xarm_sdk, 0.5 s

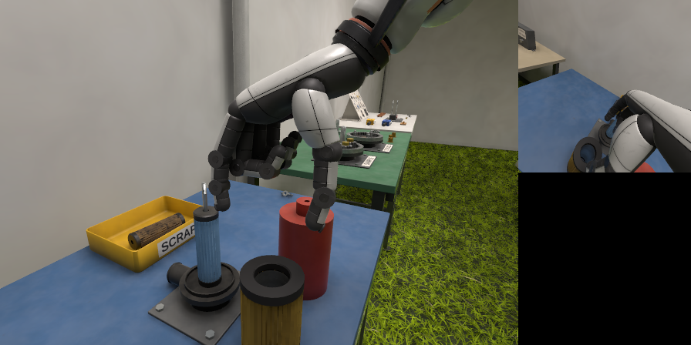R 519 36 240, 1 21 -98, 100 6 2, 66, tips 22 7 176, 21 126 178, 9 62 106, -14 57 94, -30 55 84. Camera 393 319 383, 41 -86 -31, -90 -43 0
arm.set_servo_cartesian([519.1, 36.2, 240.3, 178.8, -12.2, 93.7])
arm.set_gripper_position(409)
arm.move_thumb(21.8, 6.9, 176.2)
arm.move_index(21.5, 125.6, 178.1)
arm.move_middle(9.1, 62.0, 105.6)
arm.move_ring(-14.0, 57.5, 93.9)
arm.move_little(-29.9, 55.0, 84.4)

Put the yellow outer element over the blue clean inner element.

arm.set_servo_cartesian([505.4, 42.4, 184.7, 179.5, -12.6, 93.8])
arm.set_gripper_position(411)
arm.move_thumb(21.9, 6.9, 176.1)
arm.move_middle(9.1, 62.0, 105.4)
arm.move_ring(-14.1, 57.6, 93.7)
arm.move_little(-29.5, 55.0, 84.2)
